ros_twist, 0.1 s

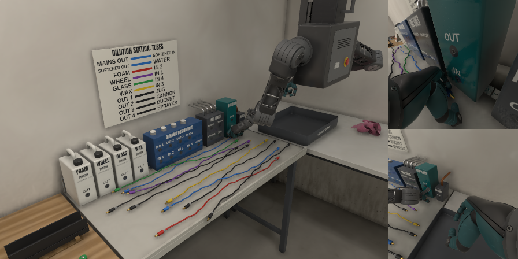R 296 -271 242, -21 40 -89, 98 9 -19, 10, tips 18 29 106, 17 65 108, 6 43 74, -10 40 66. L 492 24 0, 35 -18 -92, -45 -90 0, 24, tips 16 -20 106, 16 -74 107, 6 -43 72, -10 -40 65. Base. Camera -573 1390 789, 67 -63 -39, -69 -72 -3

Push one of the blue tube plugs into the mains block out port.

right_twist: {linear: {x: 0.000, y: 0.000, z: 0.000}, angular: {x: 0.00, y: 0.00, z: 0.00}}
right_gripper: {position: 0.010}
right_thumb: {thumb_x: 0.000, thumb_y: 0.000, thumb_z: 0.000}
right_index: {index_x: 0.000, index_y: 0.000, index_z: 0.000}
right_middle: {middle_x: 0.000, middle_y: 0.000, middle_z: 0.000}
right_ring: {ring_x: 0.000, ring_y: 0.000, ring_z: 0.000}
left_twist: {linear: {x: -0.022, y: 0.013, z: 0.005}, angular: {x: 0.03, y: 0.00, z: -0.58}}
left_gripper: {position: 0.013}
left_thumb: {thumb_x: 0.000, thumb_y: 0.000, thumb_z: 0.000}
left_index: {index_x: 0.000, index_y: 0.000, index_z: 0.000}
left_middle: {middle_x: 0.000, middle_y: 0.001, middle_z: -0.017}
left_ring: {ring_x: 0.000, ring_y: 0.000, ring_z: -0.012}
cmd_vel: {linear: {x: 0.000, y: 0.000}, angular: {z: 0.00}}
